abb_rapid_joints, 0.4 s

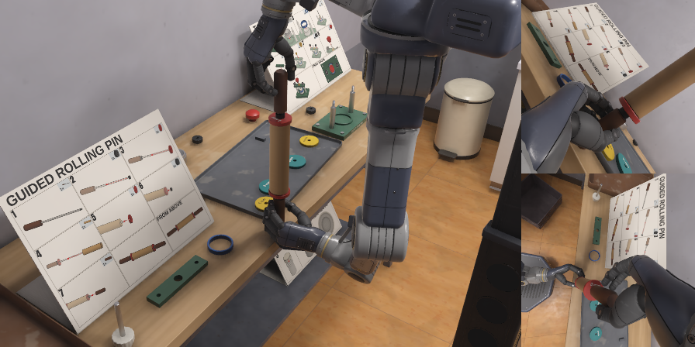R joints -82 92 78 80 -78 -97 -62, 388 102 382, -17 -38 -91, 37 83 -42, 32, tips 15 24 124, 24 70 125, 5 71 125, -10 43 56, -22 41 51. L joints -58 -4 1 37 66 86 59, 387 100 65, 88 -45 14, -44 -89 -11, 20, tips 15 -29 124, 21 -64 126, 5 -63 125, -12 -61 121, -28 -59 109. Torso joints 748. Base. Camera -273 969 904, 52 -64 -57, -77 -64 0
T_ROB_R: MoveAbsJ [-82.3,91.6,77.6,80.4,-78.2,-97.1,-62.4], vmax, fine, tool0;
T_ROB_R: g_MoveTo 32.0;
T_ROB_R: Set_thumb [14.6,23.7,124.1];
T_ROB_R: Set_index [23.7,70.4,125.0];
T_ROB_R: Set_middle [5.3,71.0,124.9];
T_ROB_R: Set_ring [-9.7,43.1,55.8];
T_ROB_R: Set_little [-21.8,41.5,51.1];
T_ROB_L: MoveAbsJ [-58.5,-3.8,1.2,37.2,65.9,86.4,59.2], vmax, fine, tool0;
T_ROB_L: g_MoveTo 19.6;
T_ROB_L: Set_thumb [15.4,-28.6,124.5];
T_ROB_L: Set_index [21.3,-63.9,125.8];
T_ROB_L: Set_middle [5.0,-62.5,125.2];
T_ROB_L: Set_ring [-12.3,-61.2,121.2];
T_ROB_L: Set_little [-27.8,-59.4,108.6];
Set_torso [748.3];
Set_base [0.0,0.0,0.0];

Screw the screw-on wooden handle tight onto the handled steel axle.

T_ROB_R: MoveAbsJ [-79.7,92.1,78.2,74.8,-77.1,-107.2,-111.4], vmax, fine, tool0;
T_ROB_R: g_MoveTo 31.1;
T_ROB_R: Set_thumb [14.4,24.0,123.6];
T_ROB_R: Set_index [23.7,70.0,124.9];
T_ROB_R: Set_middle [5.3,71.2,124.9];
T_ROB_R: Set_ring [-9.8,43.3,55.6];
T_ROB_R: Set_little [-21.4,41.3,51.3];
T_ROB_L: MoveAbsJ [-58.5,-3.9,1.2,36.8,65.9,86.3,59.1], vmax, fine, tool0;
T_ROB_L: g_MoveTo 5.2;
T_ROB_L: Set_thumb [9.8,-59.6,111.5];
T_ROB_L: Set_index [20.2,-44.7,118.7];
T_ROB_L: Set_middle [5.2,-55.6,122.3];
T_ROB_L: Set_ring [-12.0,-58.0,120.1];
T_ROB_L: Set_little [-27.3,-57.8,108.0];
Set_base [0.1,0.0,0.0];
